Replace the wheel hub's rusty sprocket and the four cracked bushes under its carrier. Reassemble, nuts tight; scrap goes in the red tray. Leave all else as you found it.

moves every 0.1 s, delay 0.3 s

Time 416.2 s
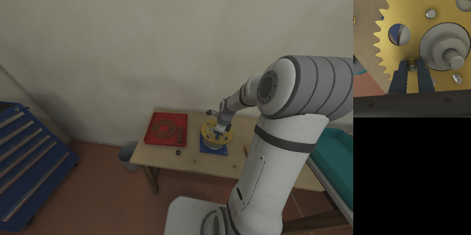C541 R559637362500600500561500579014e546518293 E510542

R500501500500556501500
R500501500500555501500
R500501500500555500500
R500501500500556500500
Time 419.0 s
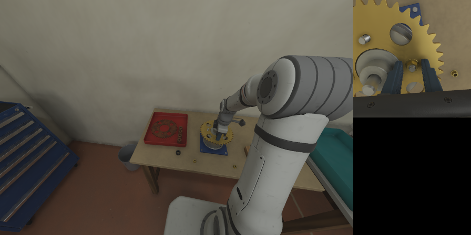C541 R559638362500600500473500404028e546518293 E510542

R464502478500464500500
R458509473500458500500
R457515472500455500500
R458520473500454500500
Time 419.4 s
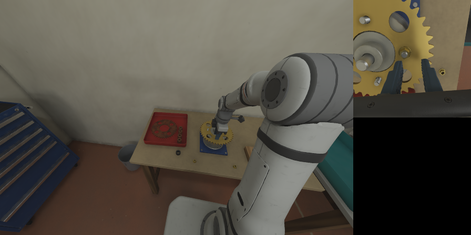C541 R553632359500600500495500400028e543516286 E510542

R463530476500454500500
R469538480499454500500
R479544487499456501500
R487544492500460501500
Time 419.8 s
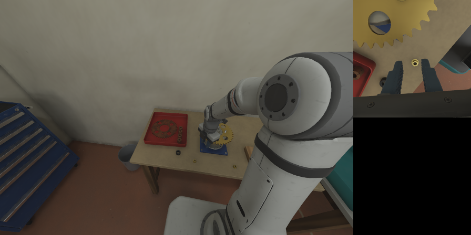C541 R535638348501600500557500418028e538514281 E510542

R494536496500470500500
R498525498500482500500
R500513500500492501500
hold
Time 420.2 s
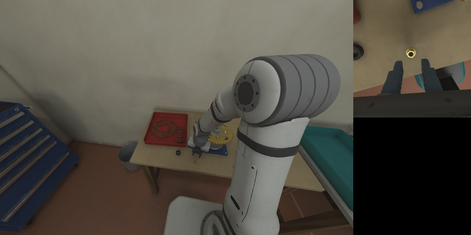C541 R526653341500600500593500462028e534518292 E510542

R500500500500500500500
hold
hold
R500508500500501500500
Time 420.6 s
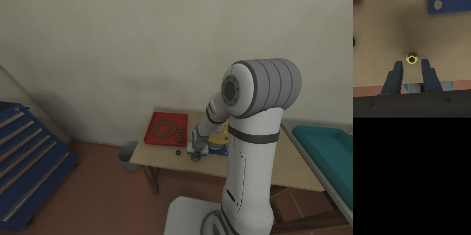C541 R525663341500600500599500485028e532521299 E510542

R500516500500502500500
R500517500500502500500
R500513500
hold
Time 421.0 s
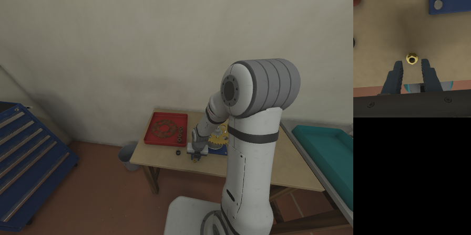C541 R525664341500600500599500485028e532522301 E510542

R500502500
R500500500
hold
R500500500500500500472
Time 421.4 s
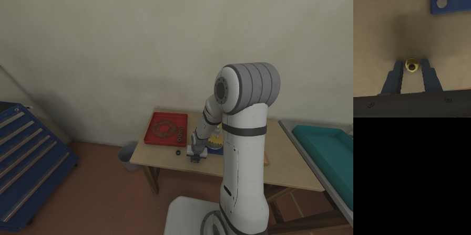C541 R525669341500600500599500483028e531525306 E510542

hold
hold
hold
hold
hold
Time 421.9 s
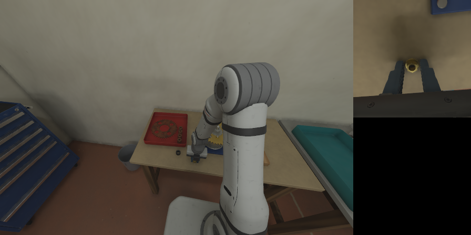C541 R525670341500600500599500483020e531525306 E510542

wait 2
R500489500500493500500
R500478501500484500500
R501468502500470500500
R503464504500458500500
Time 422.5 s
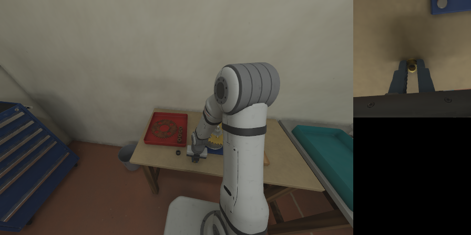C541 R525670341500600500599500483014e531525306 E510542

R505463507500453500500
R507464510500452499500
R509466515500452499500
R511468519500452499500
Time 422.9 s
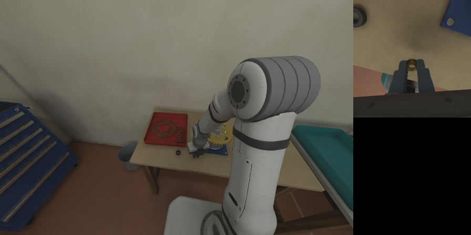C541 R526655342499600500594500533014e533519295 E510542

R513472523500451500500
R515476525500451500500
R517480527500452499500
R518483529500452499500
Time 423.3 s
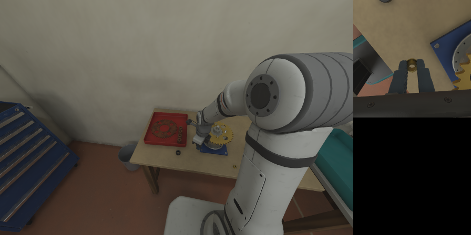C541 R530641349500600500550500587014e536515285 E510542

R518484530500451500500
R518485531500451500500
R518488530500453500500
R517492529501455499500
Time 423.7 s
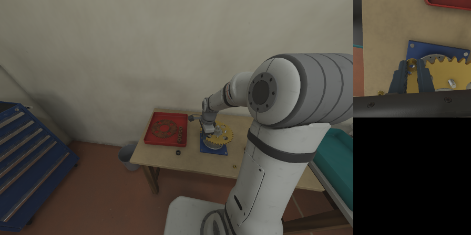C541 R537633361500600499481500598014e539516287 E510542

R512501521501465499500
R507508512500476500500
R503508505500487500500
hold
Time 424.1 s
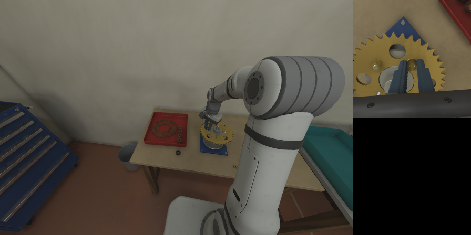C541 R544628373500600500424500565014e541519294 E510542

hold
hold
hold
R501501502
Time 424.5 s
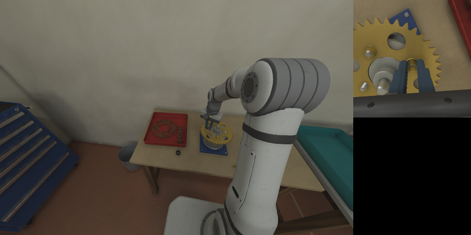C541 R546631376500600500414500551014e542520299 E510542

R502501503
R503502504
R503503504
R503504504
R502504504
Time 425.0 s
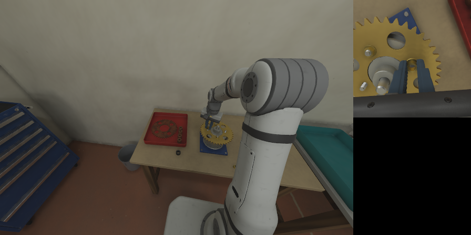C541 R546631376500600500414500552014e542521299 E510542

R501504502
R500504500
R500505500
R500505500
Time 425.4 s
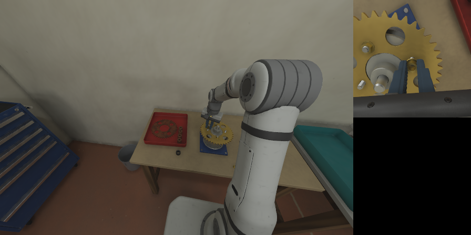C541 R547633378500600500414500552014e542522301 E510542

R500505500
R500505500
R500505500
R500505500
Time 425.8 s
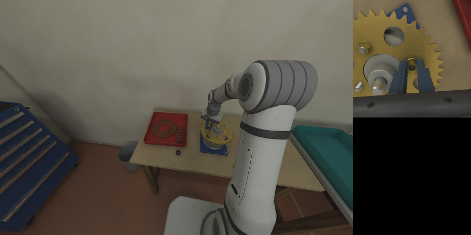C541 R547635378500600500414500552014e542522302 E510542

R500506500
R500500500
hold
hold
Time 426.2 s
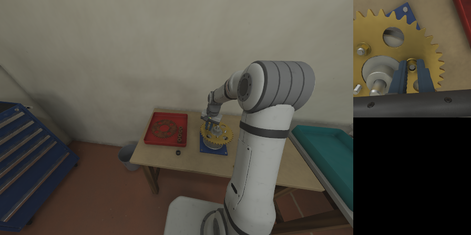C541 R547636378500600500414500552014e542523304 E510542

hold
hold
hold
R500501500500524500500
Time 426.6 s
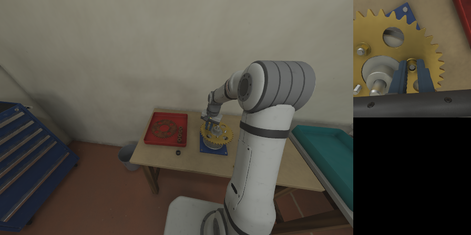C541 R547636378500600500414500552014e542523303 E510542

R500501500500549500500
R500501499500559500500
R500501499500559500500
R500501499500559500500
R500501499500559500500
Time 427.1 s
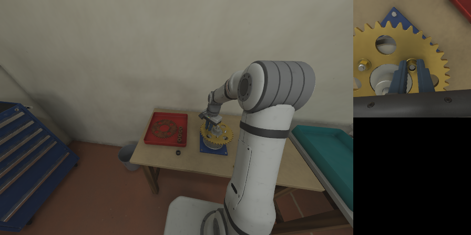C541 R547636378500600500446500584014e543523303 E510542

R500501499500559500500
R500501499500560501500
R500501499500560501500
R500501499500559500500
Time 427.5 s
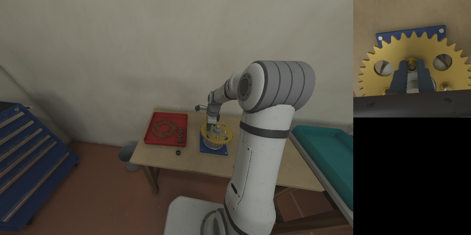C541 R547636378500600500529500596014e542523303 E510542

R500501499500559500500
R500501499500559500500
R500501499500560500500
R500501499500560501500
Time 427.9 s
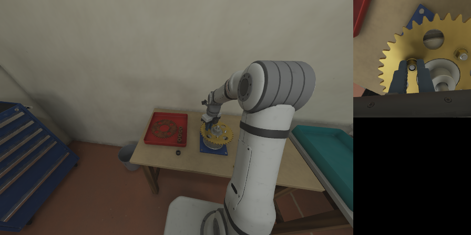C541 R547636378500600500587500549014e543523303 E510542

R499501499500559501500
R499501499500559500500
R499501500500559500500
R499501500501559500500
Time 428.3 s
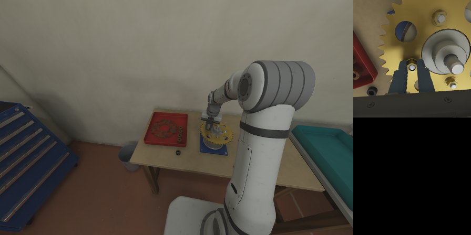C541 R547636378500600500589500455014e543523303 E510542

R499501500501560500500
R499501500500560501500
R499501500500559501500
R500501500501559500500
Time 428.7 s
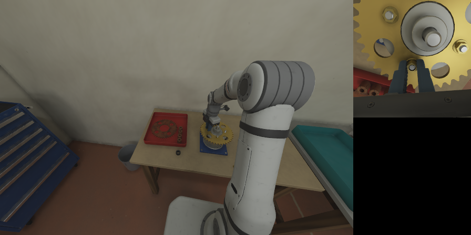C541 R547636378500600500533500406014e542523303 E510542

R500501500501559500500
R500501500501555501500
R500501500500535500500
R500501500500514500500
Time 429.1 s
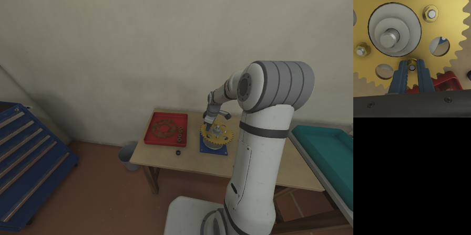C541 R547637378501600500449500414014e542523303 E510542

hold
hold
R500501500500499500510
R500501500500498500500
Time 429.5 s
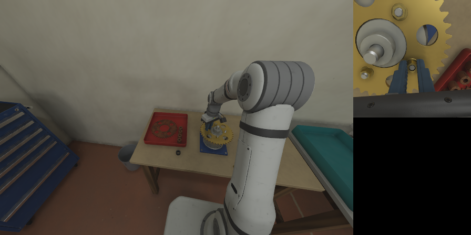C541 R547637378500600500412500452014e542523303 E510542

R500501500500496500500
R499500500500493500500
R500499500500483500500
R500499500500470500500
R500499499500456500500
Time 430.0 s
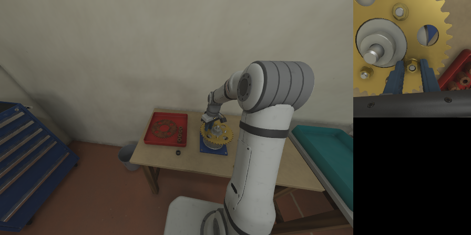C541 R547637378500600500413500450024e542523304 E510542

R500499499500445500500
R500500500500440500500
R500500500500440500500
R500500500500440500500
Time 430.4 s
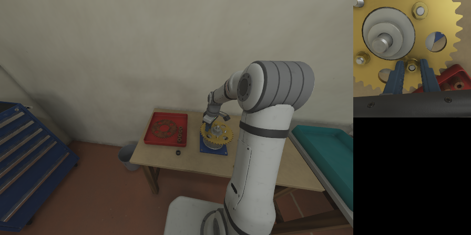C541 R547637378500600500441500419024e542523303 E510542

R500499500500439500500
R500500500500439500500
R500500500500439500500
R500500500500440499500
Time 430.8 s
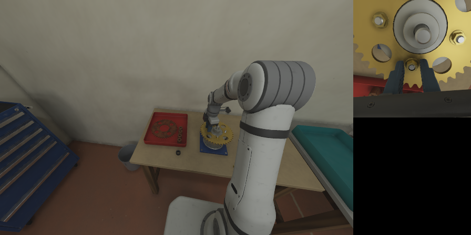C541 R547637378500600500526500403024e543523303 E510542

R500500500500440499500
R500500500500439500500
R500500500500439500500
R500500500500439499500
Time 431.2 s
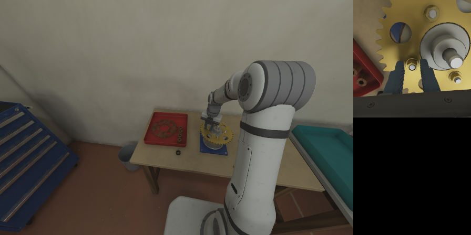C541 R547637378500600500592500460024e542523303 E510542

R500500500500439499500
R500500500500440500500
R500499500500440500500
R500499500500439499500
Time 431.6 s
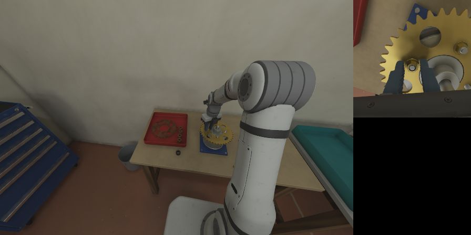C541 R547637378500600500588500547024e542523303 E510542

R500500500500439499500
R500500499500440500500
R500500499500440500500
R500500500500439499500
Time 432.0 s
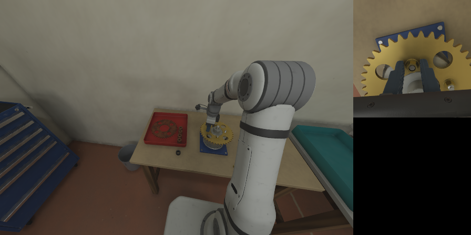C541 R547637378500600500530500595024e542523303 E510542

R500500500500443499500
R500500500500464500500
hold
R500499500500498500500
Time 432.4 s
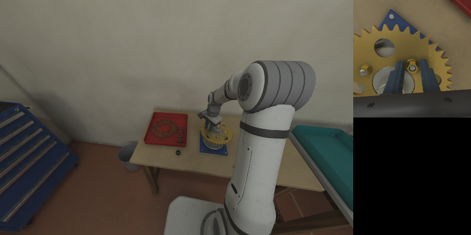C541 R547637378500600500435500576024e542523303 E510542

hold
R500500500500500500476
R500500500500501500500
hold
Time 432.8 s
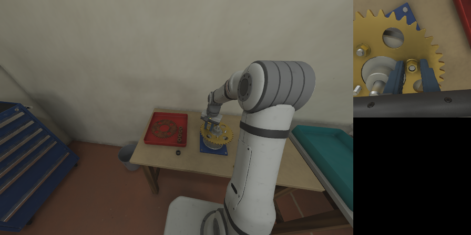C541 R547637378500600500414500551024e542523303 E510542

R500500500500503500500
R500500500500507500500
R500500500500518500500
R500501500500530500500
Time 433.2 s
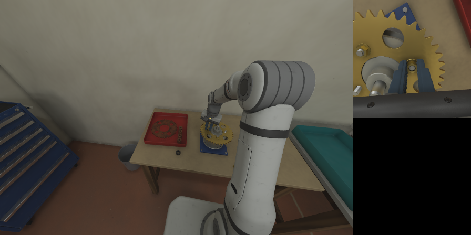C541 R547637378500600500415500552014e542523303 E510542

R500501500500544500500
R500501500500555501500
R500501500500559501500
R500501500500560500500
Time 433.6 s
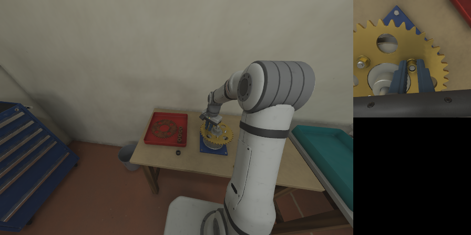C541 R547637378500600500431500572014e542523303 E510542

R500501500500561500500
R500501500500561500500
R500501499500561500500
R500501499500561501500
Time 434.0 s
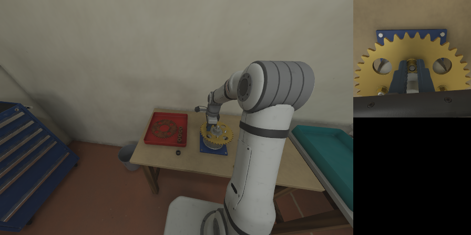C541 R547637378500600500508500600014e542523303 E510542

R500501499500561501500
R500501499500560500500
R500501499500560500500
R500501499500561500500
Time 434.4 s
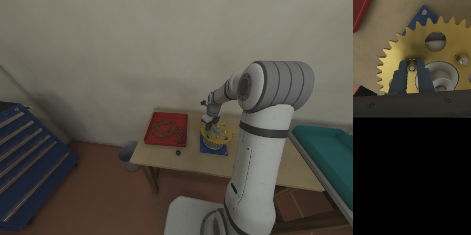C541 R547637378500600500589500546014e543523303 E510542

R500501499500561500500
R500501499500561500500
R499501499501561500500
R499501499501560500500
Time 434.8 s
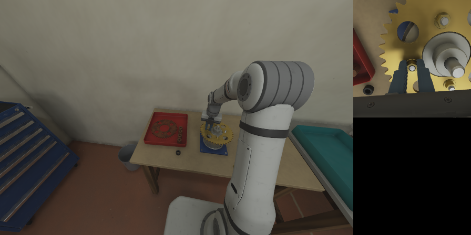C541 R547637378500600500592500460014e542523303 E510542

R499501499500560501500
R499501499500561501500
R499501500500561501500
R499501500500561501500
